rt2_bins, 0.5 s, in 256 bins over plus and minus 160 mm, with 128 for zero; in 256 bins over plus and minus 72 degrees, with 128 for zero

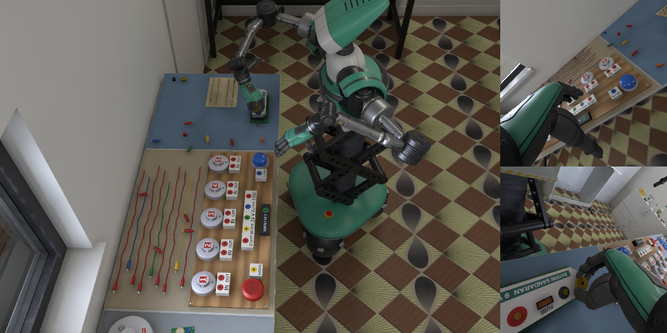R 412 -51 67, 0 -1 -100, -43 90 -1, 17, tips 16 31 124, 24 61 125, 6 64 125, -10 42 57, -22 41 52. L 359 376 245, 0 0 -100, -97 26 0, 96, tips 15 12 123, 21 -106 124, 4 -106 125, -13 -107 122, -28 -104 102. Base. Camera 707 1504 1563, -10 -63 -77, -98 20 -4

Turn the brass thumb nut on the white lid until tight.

0 128 128 128 129 128 85 251 128 130 127 128 126 128 128 126 128 128 130 127 128 128 127 128 128 128 128 128 128 0 128 128 128 128 128 128 128 128 128 128 128 128 128 128 128 128 128 128
